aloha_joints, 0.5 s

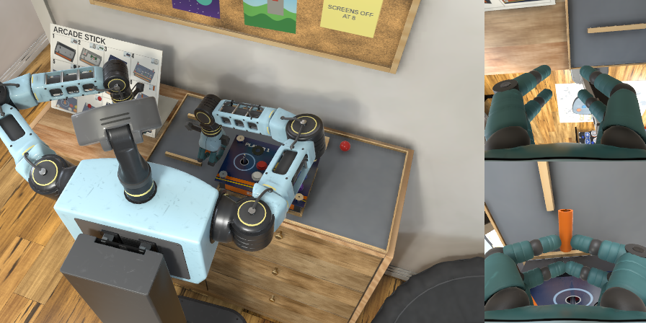R joints 92 20 -104 98 89 -77 89, 430 -19 55, 1 0 -100, 98 -18 1, 8, tips 19 -11 109, 19 13 109, -19 6 108, -19 -6 108. L joints 111 63 -104 126 -80 89 -38, 383 216 167, 0 0 -100, -17 -98 0, 36, tips 18 26 131, 19 -26 131, -19 -26 131, -19 26 131. Torso joints 807. Base. Camera -392 -354 1227, 57 17 -81, 26 -96 -1
[1.932, 1.106, -1.810, 2.203, -1.392, 1.545, -0.670, 0.32, 0.018, 0.026, 0.131, 0.019, -0.026, 0.131, -0.019, -0.026, 0.131, -0.019, 0.026, 0.131, 1.598, 0.351, -1.807, 1.718, 1.554, -1.341, 1.546, 0.07, 0.019, -0.011, 0.109, 0.019, 0.013, 0.109, -0.019, 0.006, 0.108, -0.019, -0.006, 0.108, 0.807, 0.000, 0.000, 0.000]

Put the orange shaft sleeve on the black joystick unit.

[1.974, 0.804, -1.729, 1.969, -1.266, 1.589, -0.834, 0.25, 0.018, 0.022, 0.132, 0.019, -0.022, 0.131, -0.019, -0.023, 0.131, -0.019, 0.022, 0.132, 1.789, 0.580, -1.702, 1.885, 1.733, -1.504, 1.344, 0.00, 0.019, -0.010, 0.107, 0.019, 0.008, 0.107, -0.019, 0.004, 0.107, -0.019, -0.004, 0.107, 0.808, 0.000, 0.000, 0.000]
